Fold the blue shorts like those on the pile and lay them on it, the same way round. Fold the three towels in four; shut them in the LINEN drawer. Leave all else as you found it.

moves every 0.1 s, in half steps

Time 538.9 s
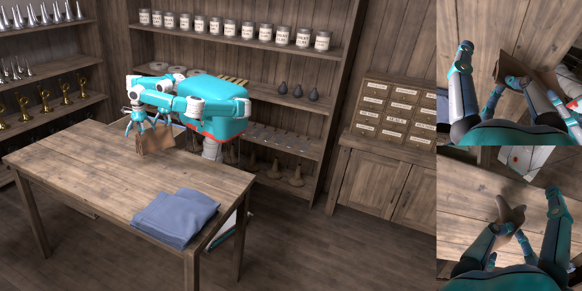C530 R435695649500600501550500414002t500504620i576500622m500519621r423500622e384657699 L404695623500600500450500587003t500499620i575500622m500483620r425500622e475653609

B501485435
L500498503 B501483431
B502480427
R501498501 B503478424
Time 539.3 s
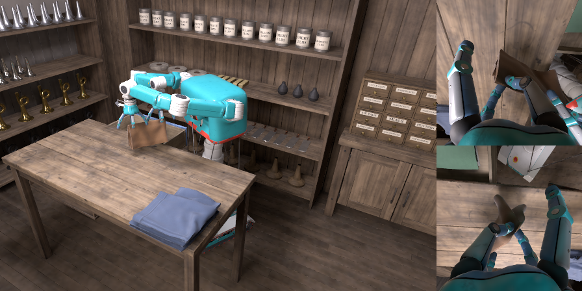C530 R425695662500600501531501405002t500504620i576500622m500519621r423500622e386657722 L390695643500600500469500595003t500499620i575500622m500483620r425500622e455653615

B505475425
B505472428
B505469433
R500498500 B504466436
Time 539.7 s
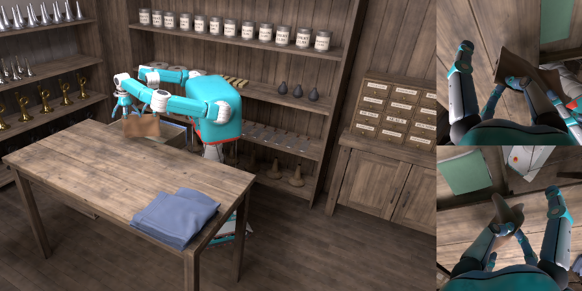C530 R415695680501600500505500400001t500504620i576500622m500519621r423500622e393657748 L375695671500600500495500600002t500499620i575500622m500483620r425500622e432653626

B503463433
B503460433
B503457434
B503454438
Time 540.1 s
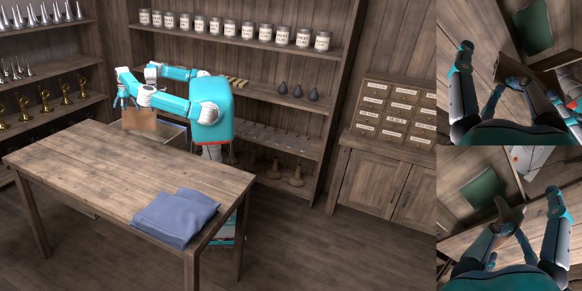C530 R409695700501600500479500402001t500504620i576500622m500519621r423500622e405657771 L368695701500600500521500598002t500499620i575500622m500483620r425500622e411653643

B503451442
L500498500 B502448442
B502445444
B501442447
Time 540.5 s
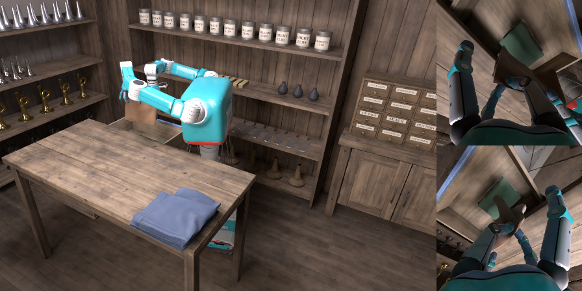C530 R407695718501600500456500410001t500504620i576500622m500519621r423500622e420657788 L368696729500600500544500590002t500499620i575500622m500483620r425500622e396653663

B501439450
B501436453
B501433458
B500431461
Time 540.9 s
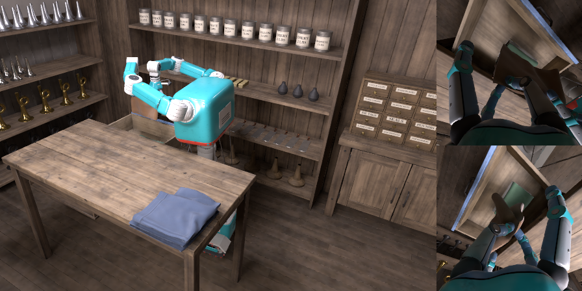C530 R408695734501600500439500421001t500504619i576500622m500519621r423500622e436657800 L372696753500600500561500579002t500499620i575500622m500483620r425500622e386653682

B499428466
B498426471
B498423476
B498421481
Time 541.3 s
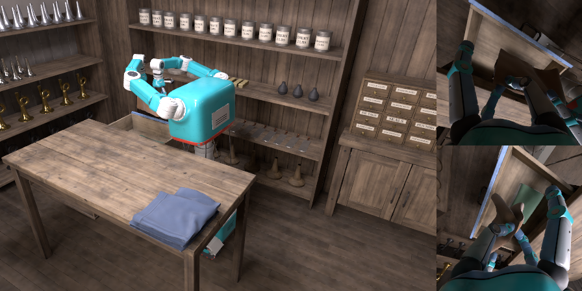C530 R411695746501600500427500431001t500504619i576500622m500519621r423500622e449657807 L379696770500600500573500568002t500499620i575500622m500483620r425500622e381653698

B498419487
B498418485
B497420463
R506496503 B500420455
